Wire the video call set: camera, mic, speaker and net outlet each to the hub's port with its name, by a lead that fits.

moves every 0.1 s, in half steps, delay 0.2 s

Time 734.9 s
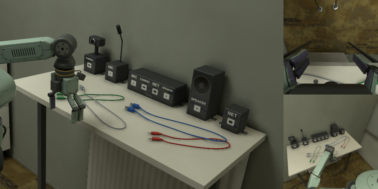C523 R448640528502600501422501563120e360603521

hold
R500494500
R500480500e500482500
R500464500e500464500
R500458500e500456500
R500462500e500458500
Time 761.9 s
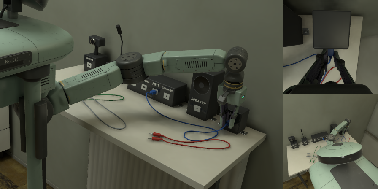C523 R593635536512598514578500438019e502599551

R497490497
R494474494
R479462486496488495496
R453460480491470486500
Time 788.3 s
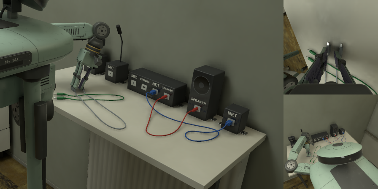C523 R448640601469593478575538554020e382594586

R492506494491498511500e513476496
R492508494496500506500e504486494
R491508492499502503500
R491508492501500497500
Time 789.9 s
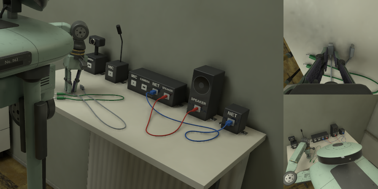C523 R441643596494600501581504559017e359598568

hold
hold
hold
hold
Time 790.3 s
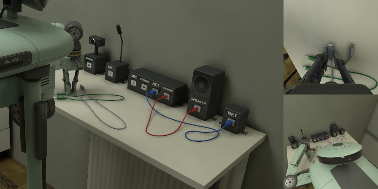C523 R441643596497600504581500559017e358598567

R500500500500500500491
R500500500500500500491
R500500500500500500492
hold
hold
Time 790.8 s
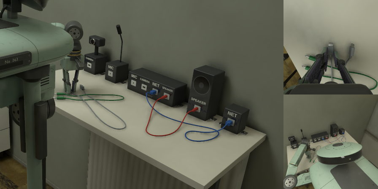C523 R441643596497600504581500559016e358598567

hold
R500492500
R500476500
R508454499504506499500
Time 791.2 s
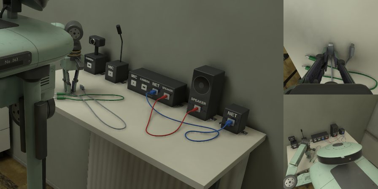C523 R441643596497600504581500559016e358598567

R524434496511514496500
R548434493521526493500
R575450492532544489500
R596470490536558488500
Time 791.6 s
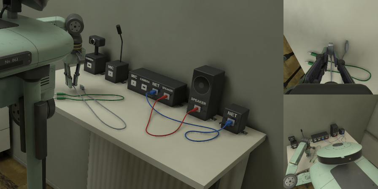C523 R444631595500600510585495553016e361593568

R603486487529562491500
R604496485518564498500e560498554
R606500484512564504500e573492556
R606502484505564509500e589492559
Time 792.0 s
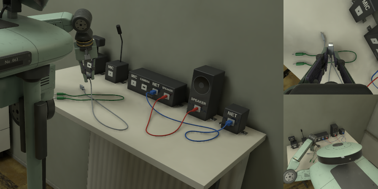C523 R465626593514595529598482511016e371593578

R607504486499564515500
R603508494492562521500
R600516503486558528500
R589524515485546526500
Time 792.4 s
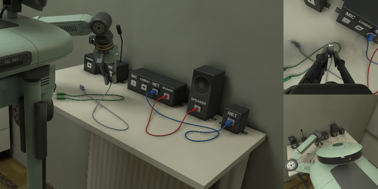C523 R488626589518596522593491463016e394590590

R573530529491530518500
R552528531496516508500
R531522525
R515514520500500500500
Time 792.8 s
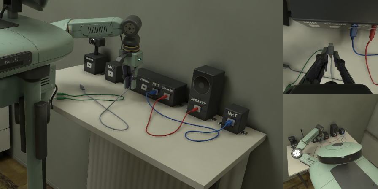C523 R506631593506599509578501437016e416592597

R506508513
R504506505
hold
R501502502
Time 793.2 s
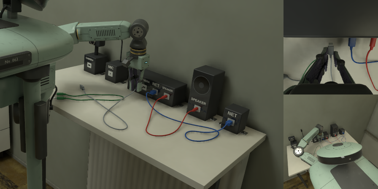C523 R509634597506599509577501436016e418594597

hold
hold
hold
R504498507498500501500
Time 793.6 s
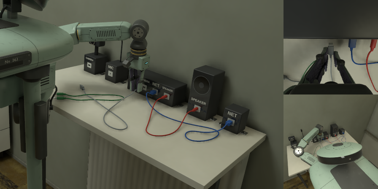C523 R510634597506599509577501437016e418594597

R508498512495498504500
R508500512
R508500510
R507498508
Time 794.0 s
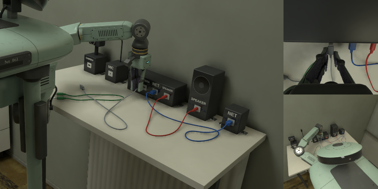C523 R511634599504600507578501437016e421594598

R507498508
R510500511
R514500517
R517500520
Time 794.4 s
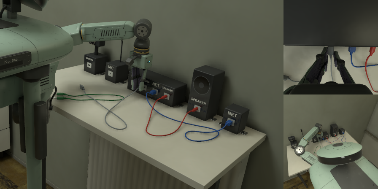C523 R512634600503600506578501437016e422594598

R520502523
R521502525
hold
hold
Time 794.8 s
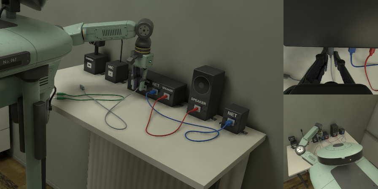C523 R512634600501600504578502438016e424594598

hold
R520502523
R523502526
hold
hold
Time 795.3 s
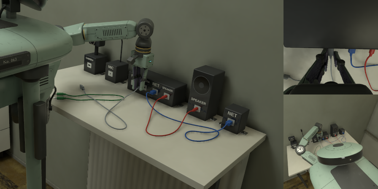C523 R512634601501600504578502437016e425594598

R511502513
R501500502
R497500497506502494500
R494498494
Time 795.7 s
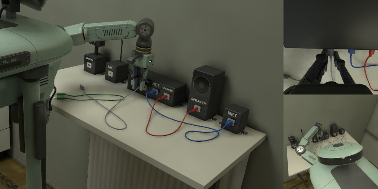C523 R512634601502600505578502438016e423594598

hold
R496498495
hold
hold
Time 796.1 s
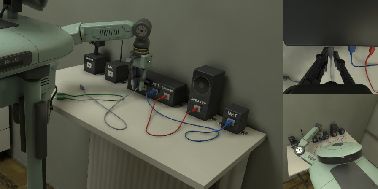C523 R511633600504600507578501437016e421594598

hold
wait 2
R502502499
R504504499
R504504501
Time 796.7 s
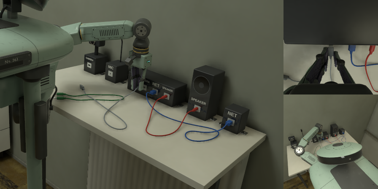C523 R511634599504600507578501437016e421594598

R503502503
R504500505
R504500507
R506500506
